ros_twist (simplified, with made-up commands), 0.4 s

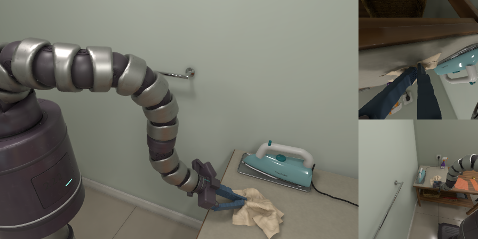R 624 350 849, 76 39 -52, -34 92 19, 2. Camera 689 -321 1599, -37 77 -52, 91 42 -2

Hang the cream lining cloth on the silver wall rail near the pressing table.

twist: {linear: {x: 0.004, y: -0.011, z: 0.000}, angular: {x: 0.00, y: 0.00, z: 0.00}}
gripper: {position: 0.000}
